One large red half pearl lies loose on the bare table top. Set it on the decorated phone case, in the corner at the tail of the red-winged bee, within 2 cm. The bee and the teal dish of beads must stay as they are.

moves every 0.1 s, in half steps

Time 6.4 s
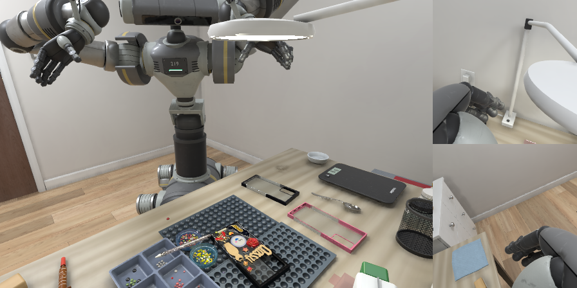C520 R415505388532559426407535487081t513490603i518589604m503590605r489590602l476588586e351484450 L529502389483567428403500523081t513510603i518411604m503411605r489410602l476412586e570443470

hold
Lm500501500
Li498500500m500516499r500509501l500502501
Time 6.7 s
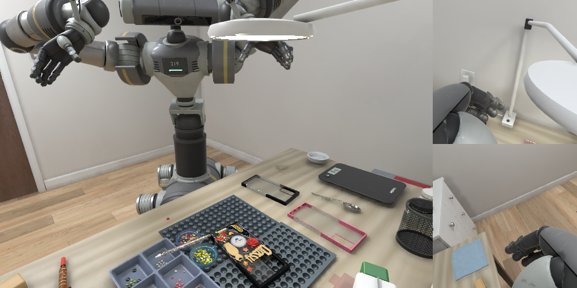C520 R415505388532559426407535487081t513490603i518589604m503590605r489590602l476588586e351484450 L529502389483567428403500523081t513510603i518411604m503412605r489410602l476412586e570443470

Li496500500m500537488r500536496l502520506
Li496500500m501546468r502553473l505545497
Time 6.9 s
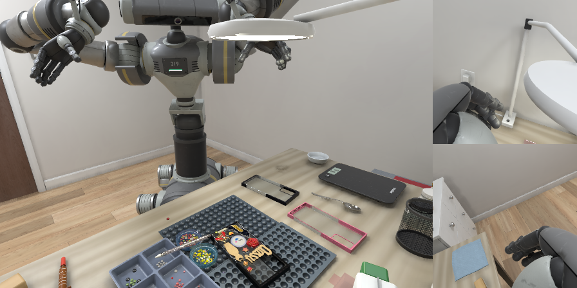C520 R415505388532559426407535487081t513490603i518589604m503590605r489590602l476588586e351484450 L529502389483567428403500523072t513510603i515411604m503439598r489436601l478426591e570443470

Li497500500m502534463r502543457l506551473
Lr502519463l503531461
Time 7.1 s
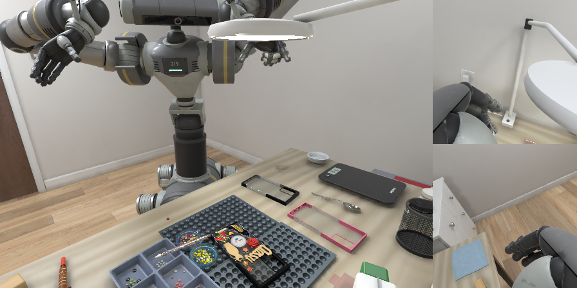C520 R415505388532559426407535487081t513490603i518589604m503590605r489590602l476588586e351484450 L529502389483567428403500523061t513510603i513411604m505462571r491466569l482466572e570443470

Ll501509472
Lm500501495l501500489
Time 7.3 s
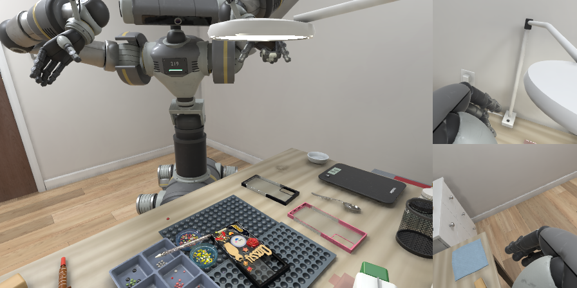C520 R415505388532559426407535487081t513490603i518589604m503590605r489590602l476588586e351484450 L529502389483567428403500523060t513511603i513411604m505464566r491467559l482467554e570443470

Lm500500496r500499496l501500495
Lr500500498l501500498
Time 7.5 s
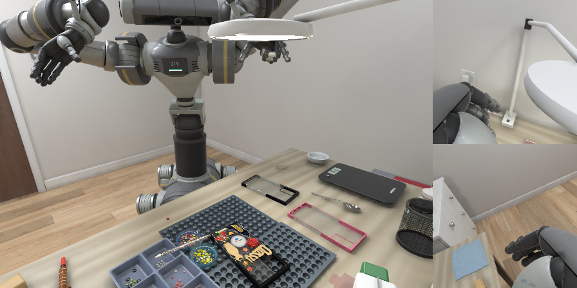C520 R415505388532559426407535487081t513490603i518589604m503590605r489590602l476588586e351484450 L529502389483567428403500523061t513511603i513411604m505464563r491467557l482468552e570443470

L506500500500498500500r500500498l500500498
L516502502500494503500r500500499l500500499
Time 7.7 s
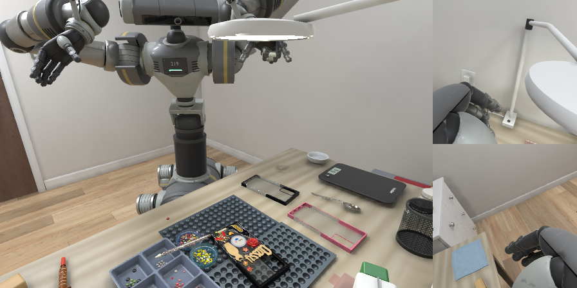C520 R415505387532559426407535487081t513490603i518589604m503590605r489590602l476588586e351484450 L530502389483567428403500522061t513511603i513411604m505463563r492467556l482468551e570443470

L527502502500492506500
L537504503500490508500
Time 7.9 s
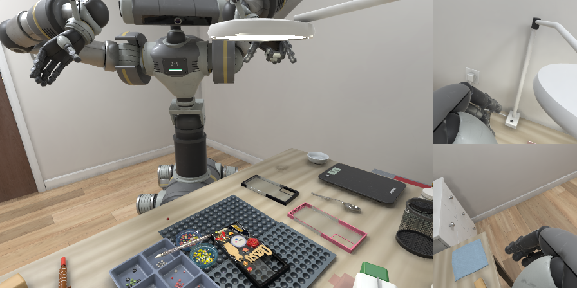C520 R415505387532559426407535487081t513490603i518589604m503590605r489590602l476588586e351484450 L533502389484567427402497519061t513511603i513411604m505463563r492467556l482468551e572445471

L544508505501486510500
L551512506501482513500
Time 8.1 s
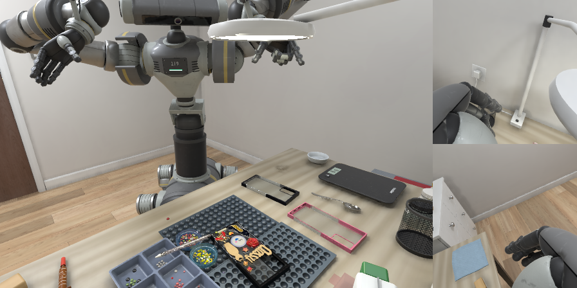C520 R415505388532559426407535487081t513490603i518589604m503590605r489590602l476588586e351484450 L538503389485566427401493514061t513511603i513411604m505463563r492467556l482468551e575447473

L556518509500480514500
L562526512503480517500
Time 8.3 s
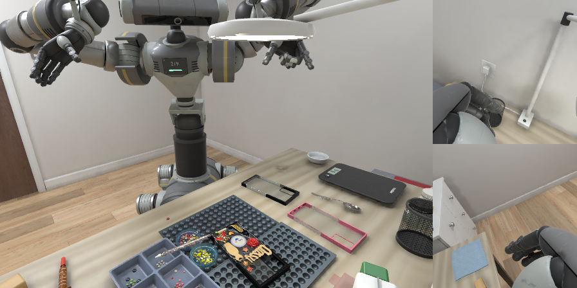C520 R415505387533559426407535487081t513490603i518589604m503590605r489590602l476588586e351484450 L544505391487566426401487506061t513511603i513411604m505464563r492467556l482468551e579451475

L562534515504478518500
L561542516507476521500
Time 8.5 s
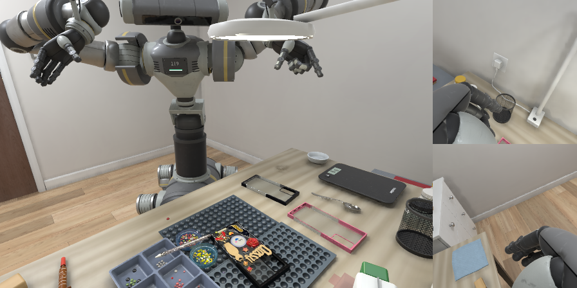C520 R415505388533559426407535487081t513490603i518589604m503590605r489590602l476588586e351484450 L551509392488566426402480498061t513511603i513411604m505464563r492467556l482468551e584457478

L555554519508478523500
L546566519510480527500e542580518
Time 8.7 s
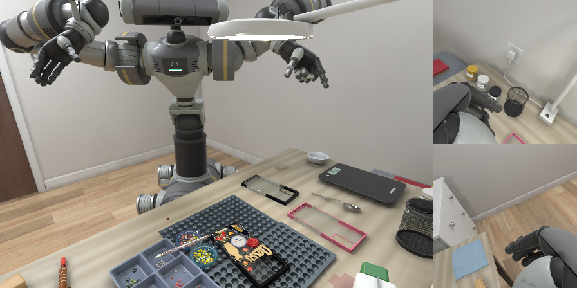C520 R415505388533559426407535487081t513490603i518589604m503590605r489590602l476588586e351484450 L557515394488567427405471490061t513511603i513411604m505464563r492467556l482468551e588464481

L535576519511480528500e541594508
L521586516514484528500e534596500
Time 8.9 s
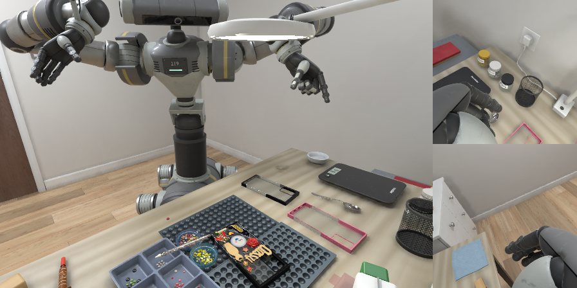C520 R415505388533559426407535487081t513490603i518589604m503590605r489590602l476588586e351484450 L560524396485569429410461482061t513511603i513411604m505464563r492467556l482468551e593474482

L503594514517488529500e527604490
L483598511521492530500e521608482
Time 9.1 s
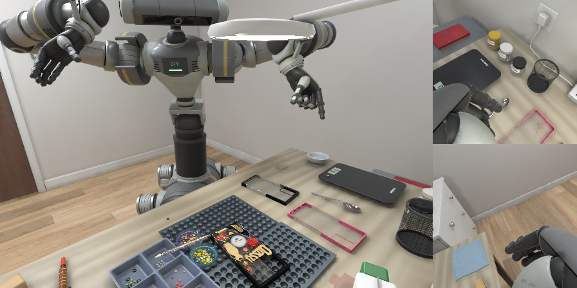C520 R415505388533559426407535487081t513490603i518589604m503590605r489590602l476588586e351484450 L559534398480572433415453475061t513511603i513411604m505464563r492467556l482468551e596485482

L460602508521496530500e512610469
L438602505522502529500e502610462
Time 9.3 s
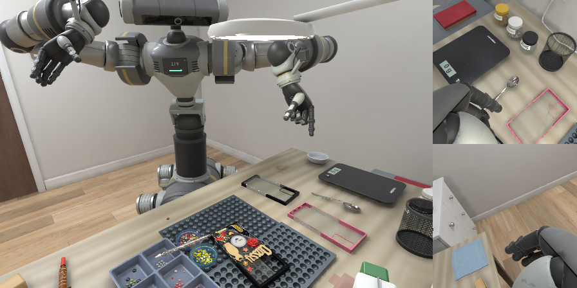C520 R415505387532559426407535487081t513490603i518589604m503590605r489590602l476588586e351485450 L554545399472574439421446471061t513511603i513411604m505463563r492467556l482468551e598496478

L418596505524508527500e491610448
L400590503524516524500e478604435
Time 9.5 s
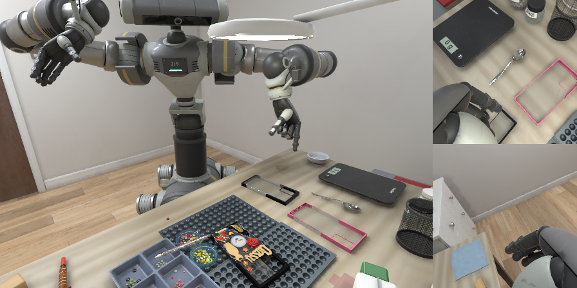C520 R415505388532559426407535487081t513490603i518589604m503590605r489590602l476588586e351485450 L544556399462576447425441469061t513511603i513411604m505464563r492467556l482468551e597508473

L381580501522522520500e466594422
L370570507524526516500e454582413
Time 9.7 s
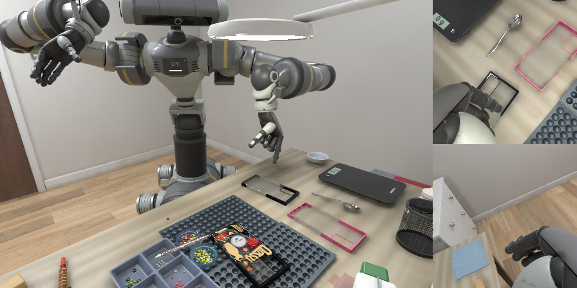C520 R415505387532559426407535487081t513490603i518589604m503590605r489590602l476588586e351485450 L531564400453577457427439470061t513511603i513411604m505463563r492467556l482468551e593519465

L363556511522532512500e442568406
L358546518520536506500e432556402
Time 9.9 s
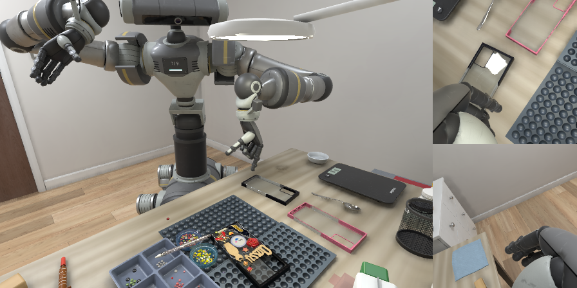C520 R415505388532559426407535487081t513490603i518589604m503590605r489590602l476588586e351484450 L515570402445578470426438474061t513511603i513411604m505463563r492467556l482468551e587526455

L361536524516540499500e422540397
L368528528513544493500e415524398
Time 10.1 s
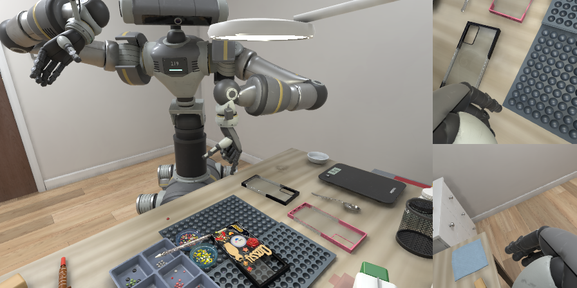C520 R415505387532559426407535487081t513490603i518589604m503590605r489590602l476588586e351484450 L500574405443580483421441483061t513511603i513411604m505464563r492467556l482468551e579531444

L379522534510546487500e408508400
L392516538506546483500e402494405
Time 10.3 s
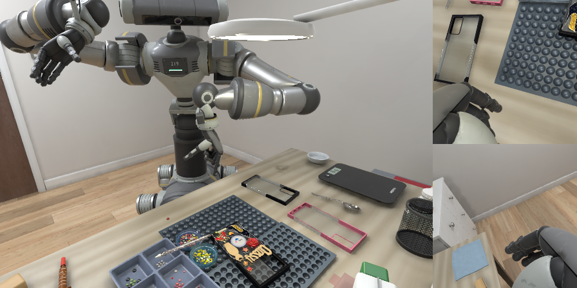C520 R415505388532559426407535487081t513490603i518589604m503590605r489590602l476588586e351484450 L488576409446584495416445495061t513511603i513411604m505464563r492467556l482468551e569532433

L406512538502546476500e398480412
L423510536498546472500e395468421
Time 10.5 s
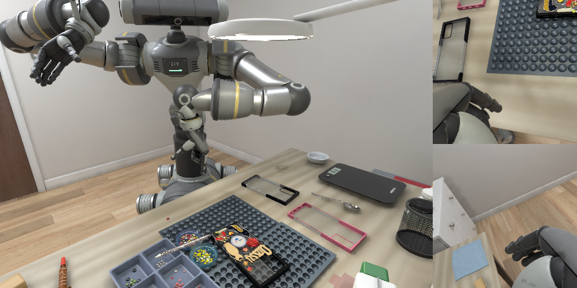C520 R415505387532559426407535487081t513490603i518589604m503590605r489590602l476588586e351484450 L479577414454589504412454510061t513511603i513411604m505464563r492467556l482468551e558530423

L440510533492544469500e395458432
L456510526489542466500e396452442
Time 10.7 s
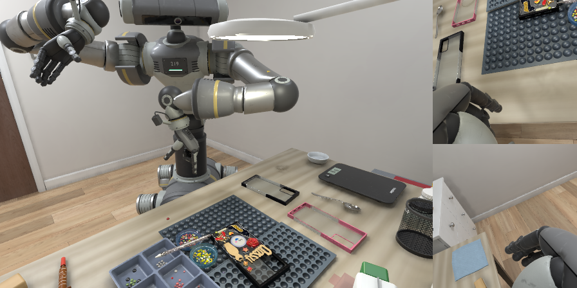C520 R415505388532559426407535487081t513490603i518589604m503590605r489590602l476588586e351484450 L473579417466594507410465526061t513511603i513411604m505464563r492467556l482468551e547526416

L470506518486540463500e397444452
L481502510482536462500e400440463
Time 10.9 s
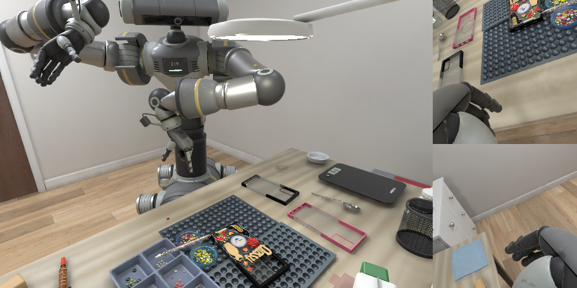C520 R415505387532559426407535487081t513490603i518589604m503590605r489590602l476588586e351485450 L471579419480598506411480541061t513511603i513411604m505464563r492467556l482468551e536520410

L493500501479532462500e404440473
L500496494476530462500e410440482
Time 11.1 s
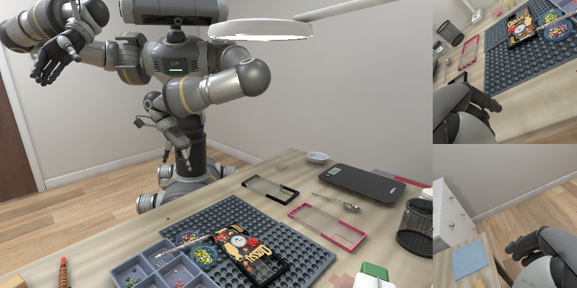C520 R415505388532559426407535487081t513490603i518589604m503590605r489590602l476588586e351484450 L471579419495600499415496552061t513511603i513411604m505464563r492467556l482468551e525513407

L506494486476526462500e415442490
L509488480476524464500e421444496
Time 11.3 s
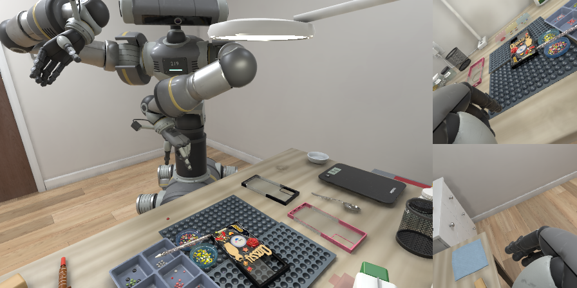C520 R415505387532559426407535487081t513490603i518589604m503590605r489590602l476588586e351484450 L472578416509599490421513560061t513511603i513411604m505464563r492467556l482468551e516507406

L512484478476522467500e429448502
L513482473475518469500e436454506
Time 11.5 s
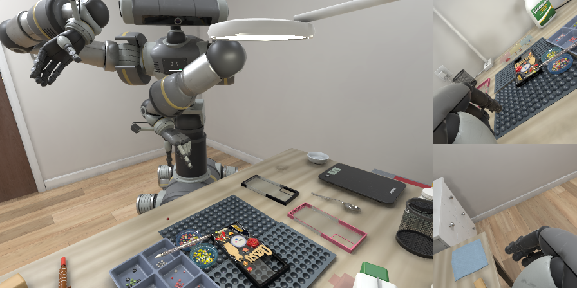C520 R415505387532559426407535487081t513490603i518589604m503590605r489590602l476588586e351485450 L474577413519596480428528564061t513511603i513411604m505464563r492467556l482468551e508502406

L513480473476514473500e442458509
L510480476479512476500e449464511
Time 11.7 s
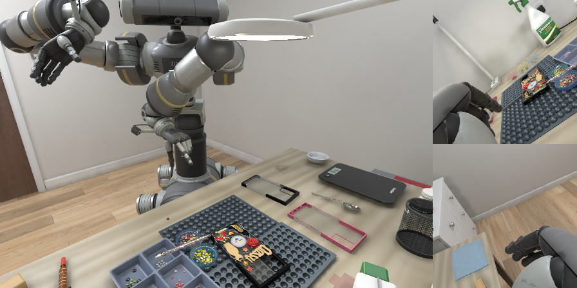C520 R415505388532559426407535487081t513490603i518589604m503590605r489590602l476588586e351485450 L476574410527592471435540564061t513511603i513411604m505464563r492467556l482468551e502497407

L510480476482512479500e456470512
L509482480485510481500e464474512
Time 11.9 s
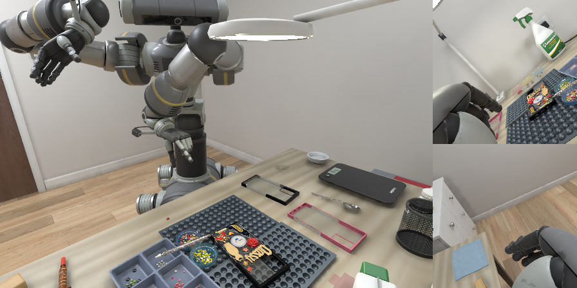C520 R415505387532559426407535487081t513490603i518589604m503590605r489590602l476588586e351485450 L477572407533587463441549564061t513511603i513411604m505464563r492467556l482468551e497493409

L507484485486506486500e472480511
L504486487489504489500e479486507
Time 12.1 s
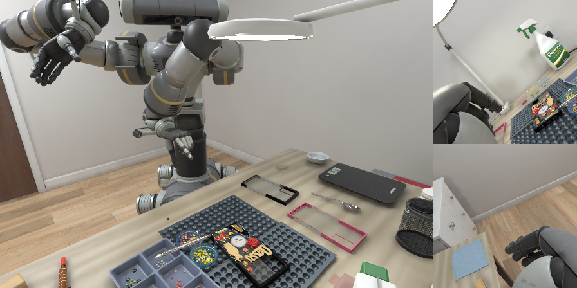C520 R415505388532559426407535487081t513490603i518589604m503590605r489590602l476588586e351484450 L478570406536584458445555563061t513511603i513411604m505464563r492467556l482468551e494491410

L503492492493502493500e487492504
L501498496497502497500
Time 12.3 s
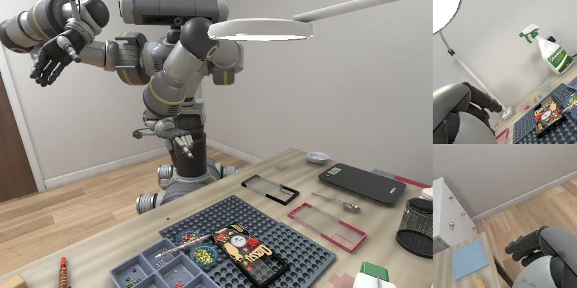C520 R415505387532559426407535487081t513490603i518589604m503590605r489590602l476588586e351485450 L478570405538582457446557562061t513511603i513411604m505464563r492467556l482468551e493490410

hold
hold
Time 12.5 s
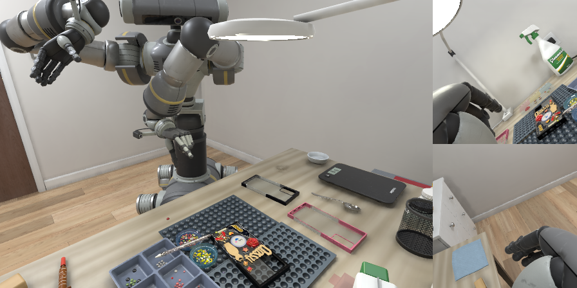C520 R415505388532559426407535487081t513490603i518589604m503590605r489590602l476588586e351484450 L478569405537582456447557562061t513511603i513411604m505464563r492467556l482468551e492490410

hold
L499504496501500501500t500498500i500501500
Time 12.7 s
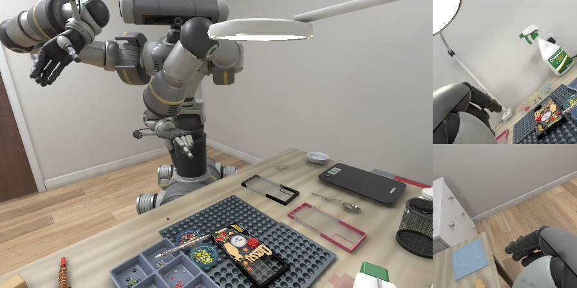C520 R415505387532559426407535487081t513490603i518589604m503590605r489590602l476588586e351484450 L478570405537582456447557562061t513510603i513411604m505464563r492467556l482468551e492490410

L499510493504500504500t500495501i500504501e516510493
L497520486510500507500t500493501i500507501e533520488
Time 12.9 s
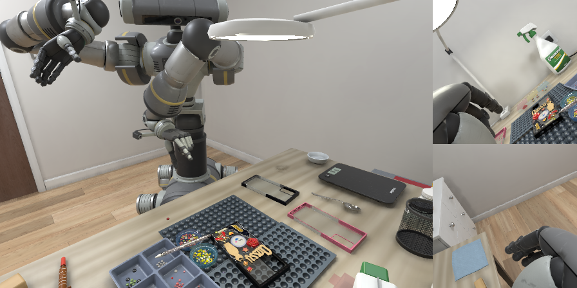C520 R415505388532559426407535487081t513490603i518589604m503590605r489590602l476588586e351484450 L478571404536584458446555563056t513507604i513414605m505464563r492467556l482468551e494491410

L495528480514500511500t500491497i500510496e544528485
L495530477515500513500t500490492i500511492e547530488
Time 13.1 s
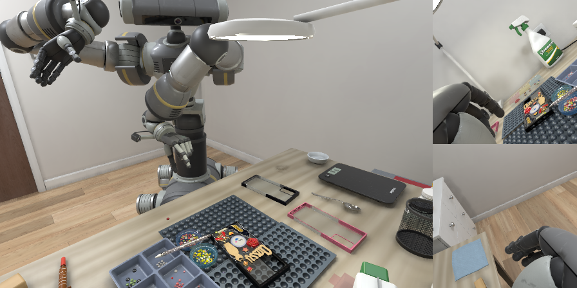C520 R415505387532559426407535487081t513490603i518589604m503590605r489590602l476588586e351485450 L477574402532587463443549566045t513500603i513423603m505464563r492467556l482468551e498494408

L495530477514500511500t500490488i500510488e540524492
L495532477513500513500t500490489i500509490
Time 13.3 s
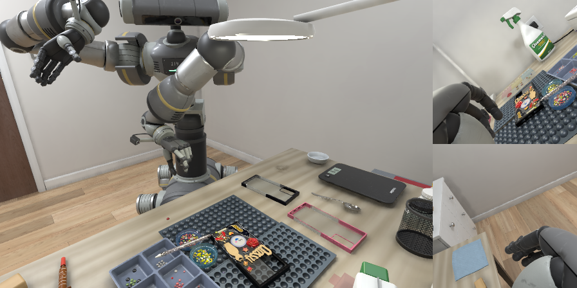C520 R415505388532559426407535487081t513490603i518589604m503590605r489590602l476588586e351484450 L476578399528590468441543569035t513494595i513429595m505464563r492467556l482468551e503496407

L493532479514500514500t500490494i500509495
L495532477515500513500t501489497i501509498
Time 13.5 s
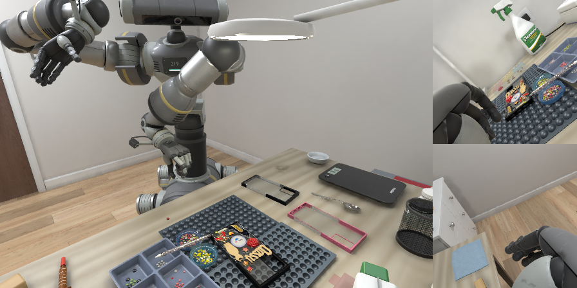C520 R415505388532559426407535487081t513490603i518589604m503590605r489590602l476588586e351484450 L475581397524593473439536571026t513487591i513435592m505464563r492467556l482468551e505498407

L495532477515500513500t501490499i501510500
L496532479514500511500t501490500i501510500e533522496
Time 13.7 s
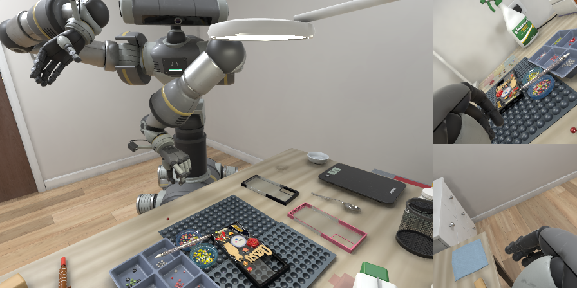C520 R415505388532559426407535487081t513490603i518589604m503590605r489590602l476588586e351484450 L475585395519596478438529572016t514481591i514441592m505464563r492467556l482468551e508499407

L495532477513500513500t501493500i501505500e542536498
L495532477514500514500i501505500e547542499
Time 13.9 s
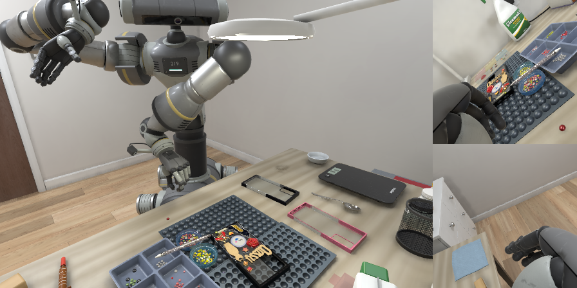C520 R415505387532559426407535487081t513490603i518589604m503590605r489590602l476588586e351484450 L474588393515597483436523574009t515476591i515445592m505464562r492467556l482468551e512503406

L495532477514502511500i500501500e542542501
L496528482513502510500t500501499i501506498m500500499r500499499l500500499e534536500
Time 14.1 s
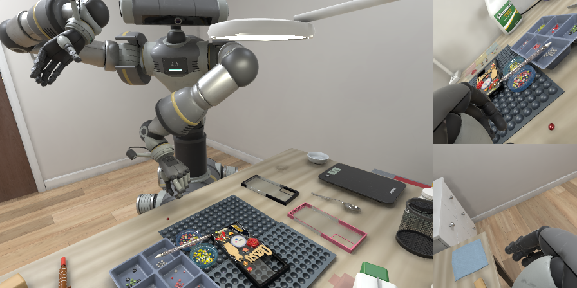C520 R415505388532559426407535487081t513490603i518589604m503590605r489590602l476588586e351484450 L473592391511599488436516575008t515475591i515446592m505464562r492467556l482468551e517507406

L497522486508500509500t499503500i500501500m500499500e525528503
L499512490506500506500t500499500m500500501e520520503
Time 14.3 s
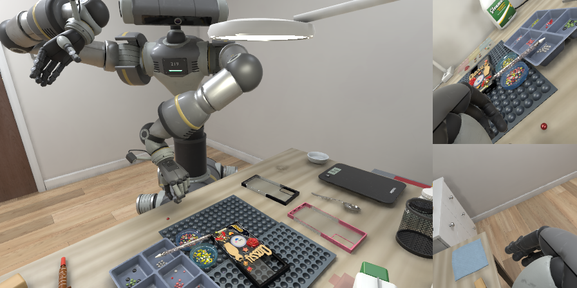C520 R415505387532559426407535487081t513490603i518589604m503590605r489590602l476588586e351485450 L473594389508599491435512575009t514477590i515448591m505463562r492466555l482467550e520510407

L499506496504500504500t500497499i500502499m500500501e514516503
L499506499t501490496i502509496m500500497r500500498l500499498e508512503
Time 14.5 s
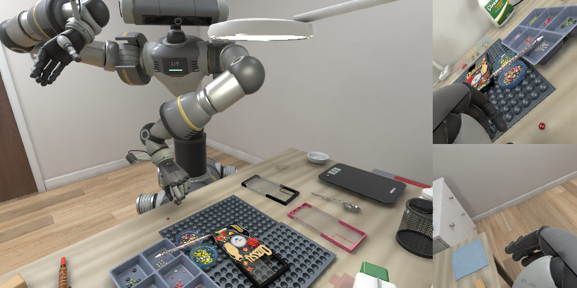C520 R415505388532559426407535487081t513490603i518589604m503590605r489590602l476588586e351484450 L473595389507599492435510575005t515474590i515449591m505464563r492466555l482467550e521512407

Lt500499500i500499500m500500499r500500501l500500501
L500500500t500501501m500500501l500500501
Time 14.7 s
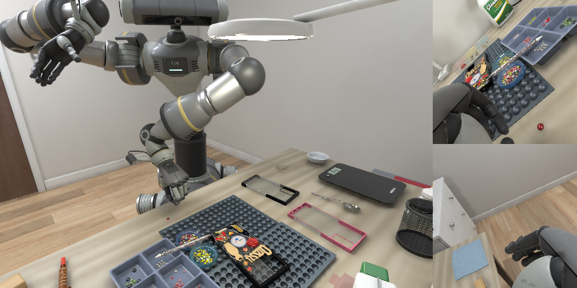C520 R415505388532559426407535487081t513490603i518589604m503590605r489590602l476588586e351484450 L473595389507599492435510575002t515472589i516451590m505463561r492466555l482467550e522513407

Lm500500502
L499500499
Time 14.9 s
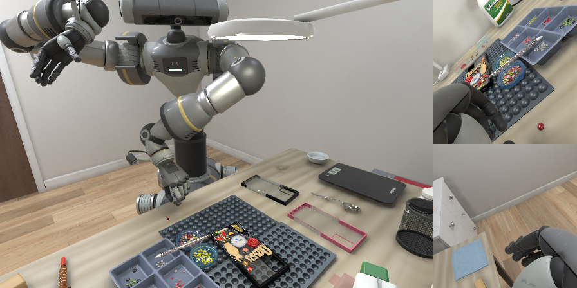C520 R415505387532559426407535487081t513490603i518589604m503590605r489590602l476588586e351484450 L473595389507599492435510576005t515473590i515448591m505463563r492466556l482467550e522513407

L492504491501500501500
L485510484503500503500
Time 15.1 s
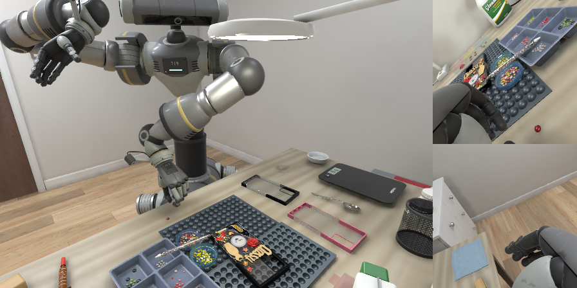C520 R415505388532559426407535487081t513490603i518589604m503590605r489590602l476588586e351484450 L471595388506600493435509576006t515474590i515447591m505463563r492466556l482467550e521513407

L481526474506500506500
L482536467510500507500e496532504
